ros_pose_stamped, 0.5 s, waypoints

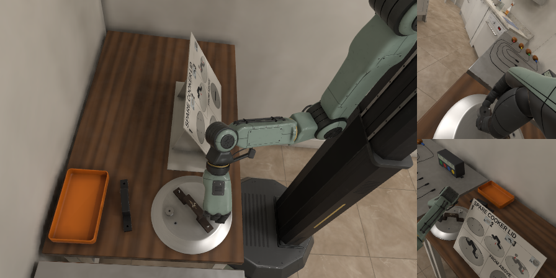R 365 235 935, 0 1 -100, -5 100 1, 9, tips 20 37 149, 21 76 150, 8 54 76, -14 52 67. Base. Camera 499 588 1862, -9 -55 -83, -99 -3 13
pose: {position: {x: 0.3649, y: 0.2347, z: 0.9350}, orientation: {x: 0.025, y: -1.000, z: -0.003, w: 0.000}}
gripper: {position: 0.0094}
thumb: {thumb_x: 0.0196, thumb_y: 0.0366, thumb_z: 0.1487}
index: {index_x: 0.0213, index_y: 0.0761, index_z: 0.1503}
middle: {middle_x: 0.0083, middle_y: 0.0541, middle_z: 0.0756}
ring: {ring_x: -0.0137, ring_y: 0.0517, ring_z: 0.0673}
base: {forward: 0.0000, left: 0.0000, turn_left: 0.000}

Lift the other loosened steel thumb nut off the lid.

pose: {position: {x: 0.3547, y: 0.2166, z: 0.9030}, orientation: {x: 0.025, y: -1.000, z: -0.001, w: 0.001}}
gripper: {position: 0.0000}
thumb: {thumb_x: 0.0215, thumb_y: 0.0536, thumb_z: 0.1438}
index: {index_x: 0.0238, index_y: 0.0579, index_z: 0.1446}
middle: {middle_x: 0.0083, middle_y: 0.0533, middle_z: 0.0763}
ring: {ring_x: -0.0137, ring_y: 0.0517, ring_z: 0.0672}
